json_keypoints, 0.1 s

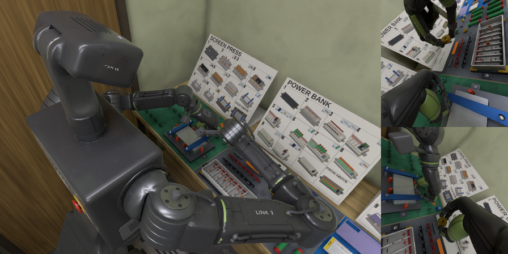R 466 -48 138, 17 -1 -98, 76 64 13, 18, tips 14 30 124, 24 63 125, 6 64 125, -10 43 56, -22 42 51. L 486 74 50, 0 0 -100, -64 77 0, 4, tips 18 -33 106, 18 -60 108, 6 -44 64, -10 -41 58, -22 -41 52. Base. Camera -83 -402 862, 49 50 -72, 72 -69 1
{"right": {"points": [445.7, -46.9, 256.0, 452.0, -60.3, 135.4, 480.9, -35.8, 140.3], "thumb": [14.5, 30.2, 123.9], "index": [24.0, 63.0, 125.0], "middle": [6.4, 63.7, 124.7], "ring": [-9.9, 43.0, 56.1], "little": [-22.0, 42.1, 50.6]}, "left": {"points": [485.8, 73.7, 170.1, 478.2, 83.2, 50.1, 493.8, 64.6, 50.1], "thumb": [17.7, -32.7, 106.4], "index": [18.5, -59.7, 107.7], "middle": [6.5, -44.3, 64.4], "ring": [-9.6, -41.5, 57.7], "little": [-21.9, -40.9, 52.0]}, "base": [0.0, 0.0, 0.000]}

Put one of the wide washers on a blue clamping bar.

{"right": {"points": [445.7, -46.9, 256.2, 457.6, -55.7, 136.5, 475.3, -40.6, 139.5], "thumb": [15.8, 39.6, 121.3], "index": [23.2, 58.2, 123.7], "middle": [6.2, 59.1, 122.9], "ring": [-10.1, 42.4, 55.9], "little": [-21.4, 41.3, 51.0]}, "left": {"points": [485.7, 74.0, 165.0, 479.6, 81.8, 45.0, 492.4, 66.5, 45.0], "thumb": [18.0, -35.8, 104.4], "index": [19.1, -55.8, 105.8], "middle": [6.5, -44.3, 64.3], "ring": [-9.7, -40.8, 58.4], "little": [-21.5, -41.0, 52.3]}}
